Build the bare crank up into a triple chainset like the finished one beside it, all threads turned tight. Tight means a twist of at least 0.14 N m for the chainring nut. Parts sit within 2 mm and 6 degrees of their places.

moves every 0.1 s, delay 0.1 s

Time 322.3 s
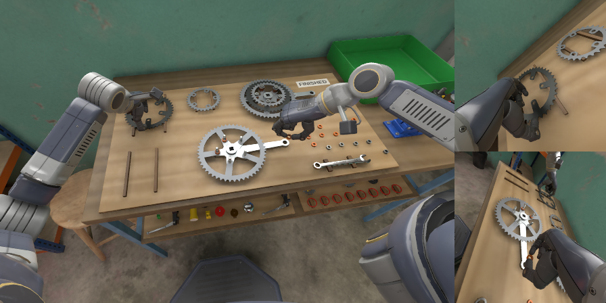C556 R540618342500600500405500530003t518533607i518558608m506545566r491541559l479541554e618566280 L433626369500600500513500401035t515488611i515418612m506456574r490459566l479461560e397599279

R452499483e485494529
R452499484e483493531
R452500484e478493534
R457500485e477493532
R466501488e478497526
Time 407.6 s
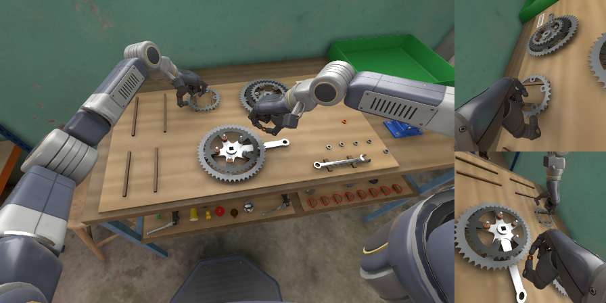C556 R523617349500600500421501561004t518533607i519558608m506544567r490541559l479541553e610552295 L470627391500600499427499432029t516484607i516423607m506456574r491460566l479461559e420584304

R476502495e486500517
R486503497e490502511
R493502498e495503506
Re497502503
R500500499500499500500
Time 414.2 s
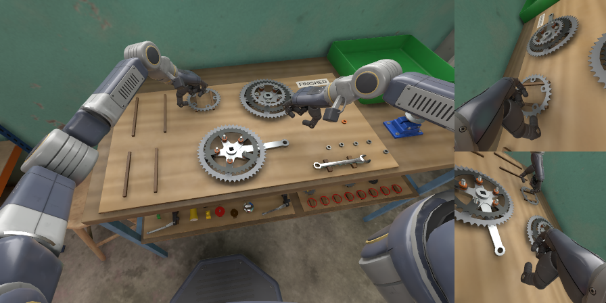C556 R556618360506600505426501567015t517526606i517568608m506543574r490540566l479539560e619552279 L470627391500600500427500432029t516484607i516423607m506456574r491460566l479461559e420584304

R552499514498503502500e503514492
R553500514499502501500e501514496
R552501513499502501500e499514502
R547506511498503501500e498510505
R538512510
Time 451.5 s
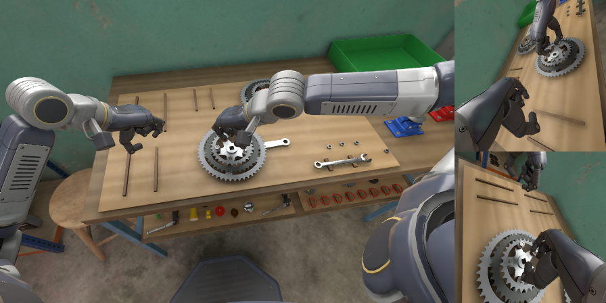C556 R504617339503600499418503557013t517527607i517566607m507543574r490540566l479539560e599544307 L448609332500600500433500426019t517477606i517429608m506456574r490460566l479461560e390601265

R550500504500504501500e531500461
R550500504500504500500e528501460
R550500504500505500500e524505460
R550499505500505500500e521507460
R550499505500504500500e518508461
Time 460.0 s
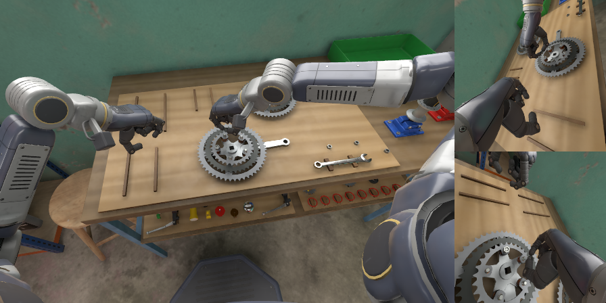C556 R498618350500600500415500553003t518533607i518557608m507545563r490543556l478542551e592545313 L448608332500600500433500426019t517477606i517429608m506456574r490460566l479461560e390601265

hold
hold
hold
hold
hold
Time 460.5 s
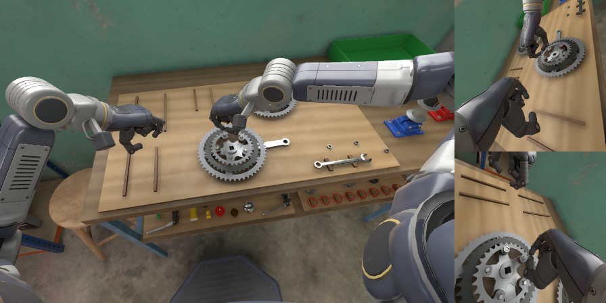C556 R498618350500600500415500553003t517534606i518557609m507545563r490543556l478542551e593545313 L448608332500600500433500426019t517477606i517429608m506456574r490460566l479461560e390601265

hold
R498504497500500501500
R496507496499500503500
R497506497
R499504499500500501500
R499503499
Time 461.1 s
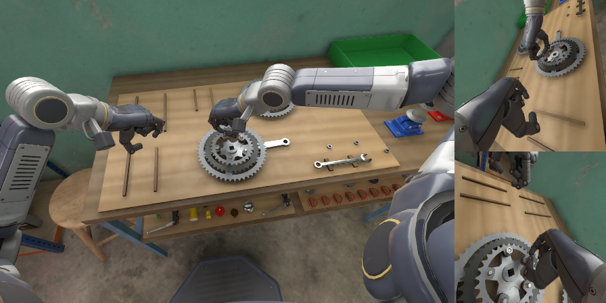C556 R497620349498600499415498553003t517534606i518557609m507545563r490543556l478542551e593548313 L448608332500600500433500426019t517477606i517429608m506456574r490460566l479461560e390601265

R499503498
R500502498
R500501499
R500501499
R500502499
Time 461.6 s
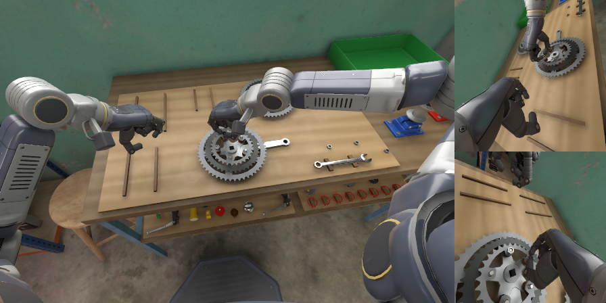C556 R497622349497600499415498553003t517534606i518557609m507545563r490543556l478542551e593549313 L448608332500600500433500426019t517477606i517429608m506456574r490460566l479461560e390601265

hold
hold
R501500499
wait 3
Rt501503499i501496498
R500499499t500499500i500499500
Rt500498500i500502500
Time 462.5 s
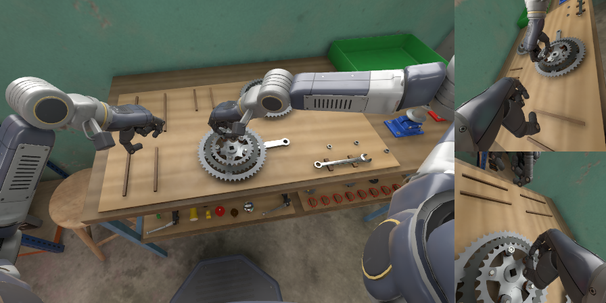C556 R497622349497600499415498553003t517534607i518557609m507545563r490543556l478542551e593549313 L448608332500600500433500426019t517477606i517429608m506456574r490460566l479461560e390601265

Rt500497500i500503500
Rt500496500i499506500m500500501
Rt500495500i499508499m500499505r500499502l500500503
Rt500497500m500499506r500498506l501498505
Rm500500506r500498505l501497505
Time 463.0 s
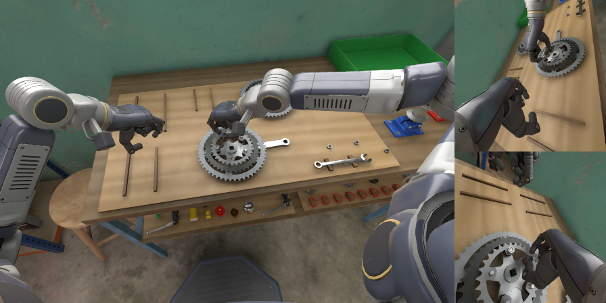C556 R497622349497600499415498553010t517529606i518563608m507545564r490543556l478542551e592549313 L448608332500600500433500426019t517477606i517429608m506456574r490460566l479461560e390601265

Rm499500506r500497504l501498505
Rm499499505r500498503l500500503
R500499499m500499504r500499503l500500502
R500498499m500500502l500500502
R500496499
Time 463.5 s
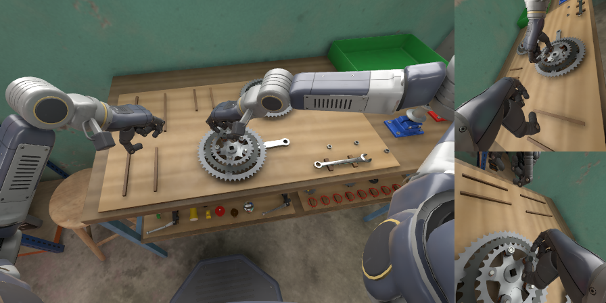C556 R497622349497600499415498553013t517528607i517567608m506543573r490539563l479540558e592549313 L448608332500600500433500426019t517477606i517429608m506456574r490460566l479461560e390601265

R500492499m500500501r500501501
R505490499r500501501
R512490498500501500500r500501501
R522492498500503500500r500500501e517493486
R532494498500504500500e524494479
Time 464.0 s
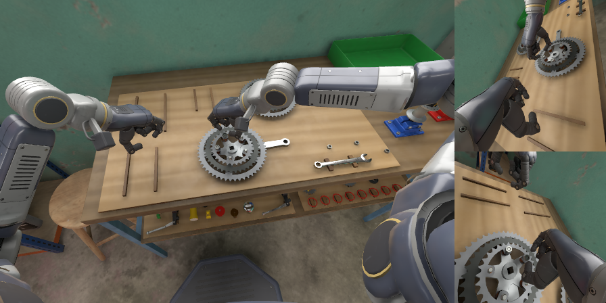C556 R499618349497600499416498554013t517528607i517567608m506543574r490540565l479539560e595547311 L448608332500600500433500426019t517477606i517429608m506456574r490460566l479461560e390601265

R542496497500505500500e528496472
R549498496500505500500e530498466
R553499496500505499500e530501462
R554500497500506499500e529505459
R554500497500506499500e525505458
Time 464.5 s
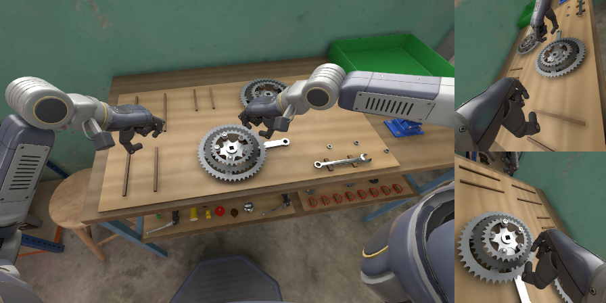C556 R523617347498600500421498561013t517528607i517567608m506543574r490540566l479539560e610545294 L448608332500600500433500426019t517477606i517429608m506456574r490460566l479461560e390601265

R554500496500506499500e521505457
R554500496500506499500e516507459
R553500497500506499500e514509459
R554500497500506499500e510510462
R554501496499505499500e507510466
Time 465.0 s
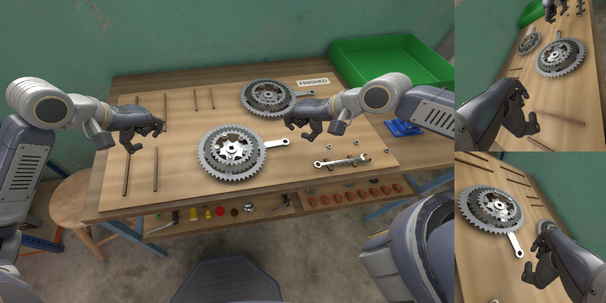C556 R553617346499600500429499570013t517528607i517567608m506543574r490540566l479539560e621549270 L448608333500600500433500426019t517477606i517429608m506456574r490460566l479461560e390601265

R549505497499505499500e505510471
R540511498500505499500e502512481
R528515498500504499500e501511489
R515516498500503500500e500509496
R506514499
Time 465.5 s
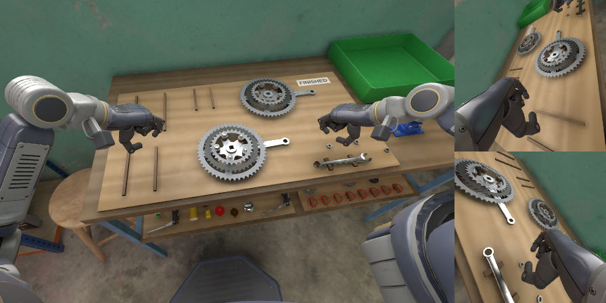C556 R577621344500600500436500577013t517528607i517567608m506543574r490540566l479539560e623555255 L448608333500600500433500426019t517477606i517429608m506456574r490460566l479461560e390601265

R502509499500501499500
R500504499
hold
hold
R500499499
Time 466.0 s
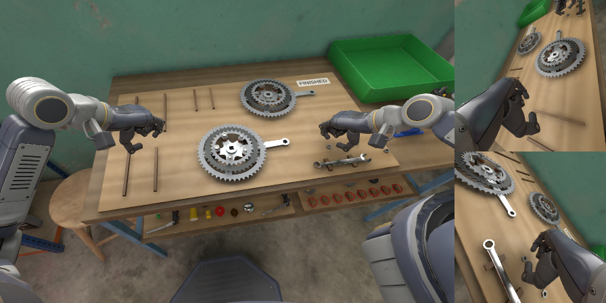C556 R578626344500600500437500578013t517528607i517567608m506543574r490540566l479539560e623557255 L448608333500600500433500426019t517477606i517429608m506456574r490460566l479461560e390601265

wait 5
R499499499
hold
hold
R499500499
hold
R499500499
R497504498501501500500
R495508497
R496509498
R498509499
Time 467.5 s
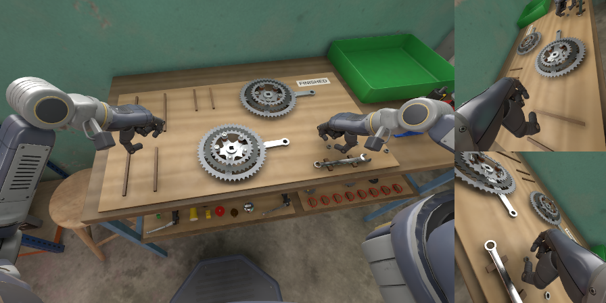C556 R577628344500600500438500578013t517528607i517567608m506543574r490540566l479539560e623558255 L448609333500600500433500426019t517477606i517429608m506456574r490460566l479461560e390601265

R500507499
R500504499
R500502499
hold
hold
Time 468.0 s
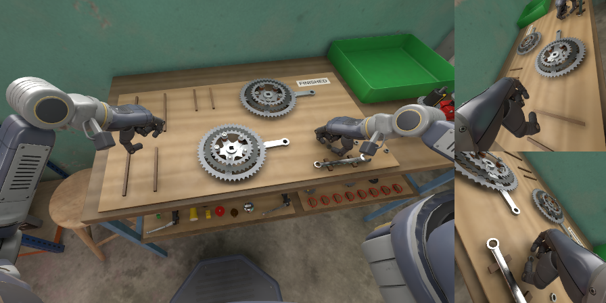C556 R577632344500600500438500578013t517528607i517567608m506543574r490540566l479539560e623560255 L448608333500600500433500426019t517477606i517429608m506456574r490460566l479461560e390601265

hold
Rt501505500i501495500
hold
Ri500495500
Rt500502500i500495500
Ri500495500
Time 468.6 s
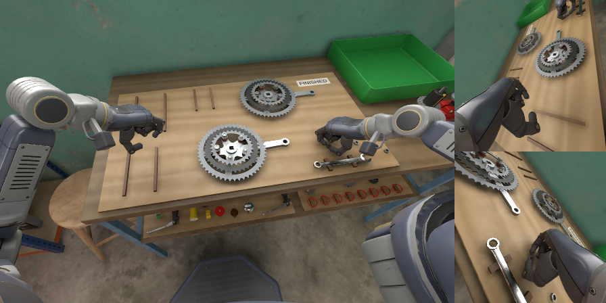C556 R577632344500600500438500578005t518532607i518562608m506543574r490540566l479539560e623560255 L448609333500600500433500426019t517477606i517429608m506456574r490460566l479461560e390601265

Rt500501500i501495500
Rt500503500i501495500
Ri501495500
Rt500500499i500499499
Rt500503497i500497497m500500498r500501499l500500499
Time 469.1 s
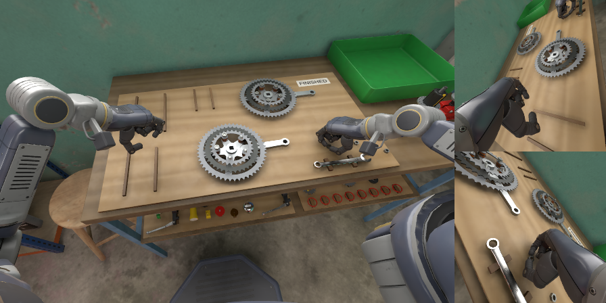C556 R577632344500600500438500578002t517533607i519557609m506543574r490540566l479539560e623560256 L448609333500600500433500426019t517477606i517429608m506456574r490460566l479461560e390601265

Rt501506496i501495496m500500497r500500497l500500497
Rl501500497
R500498499t501504498m500500497r500500497
R500496499t500502499i500496498m500500497r500500497l501501498
R499494499t500501499i500497498m500500497l500500498
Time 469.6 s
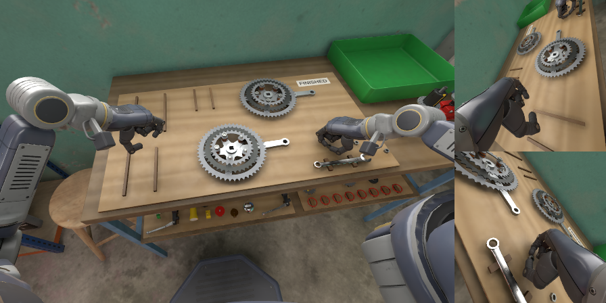C556 R577631344500600500438500578002t518534606i519557608m506543571r491540562l479540557e623560255 L448609333500600500433500426019t517477606i517429608m506456574r490460566l479461560e390601265

R499493499m500500497r499501498l500500498
R499490499l500501498
R499486499500499500500l500501499e500491502
R496481498500497500500e501490502
R489476497500496500500e500488502
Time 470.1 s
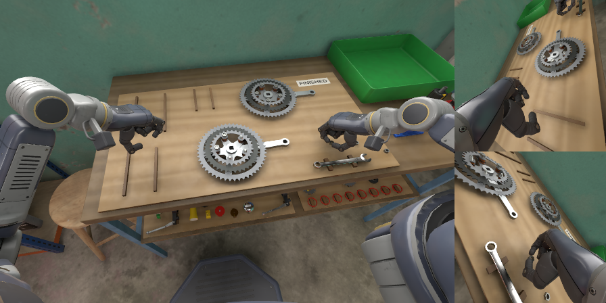C556 R577626344500600500437500578002t518533606i518557608m506544567r490541560l479541554e623558255 L448609333500600500433500426019t517477606i517429608m506456574r490460566l479461560e390601265

R478476495500495500500e500486505
R465481492500494500500e498485513
R456488491500493500500e498486518
R452494490500493500500e497488523
R451498489500493500500e495488528
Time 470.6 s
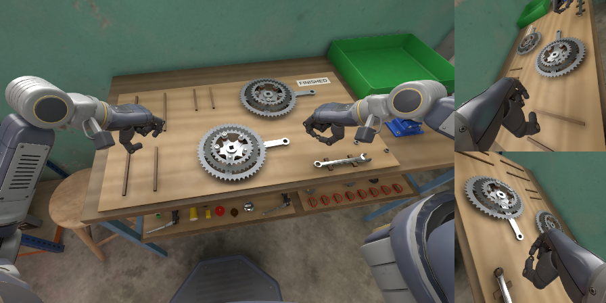C556 R560616341500600500429500570002t518533606i518557608m506543567r490541560l479541554e623550260 L448608333500600500433500426019t517477606i517429608m506456574r490460566l479461560e390601265

R451499489500493501500e492490532
R451499490500493501500e490491535
R451500490500492500500e487493539
R451500489500492500500e482493542
R451499489500493500500e480495542
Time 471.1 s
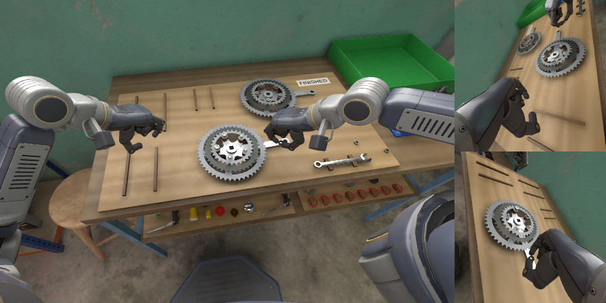C556 R533616336500600500419500559002t518533606i518557608m506543567r490541560l479541554e618544278 L448608333500600500433500426019t517477606i517429608m506456574r490460566l479461560e390601265

R452499490500493500500e476496542
R452500490500493501500e473499541
R457500490500494501500
R465501492500495500500
R476502495501496500500
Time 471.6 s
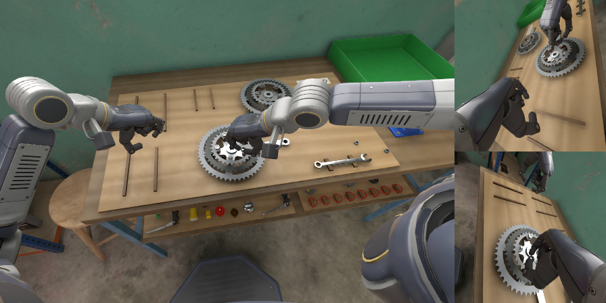C556 R507617331500600499412500548002t518533606i518557608m506544567r490541560l479541554e605542300 L448608333500600500433500426019t517477606i517429608m506456574r490460566l479461560e390601265

R487503496
R494502497
hold
hold
hold
hold
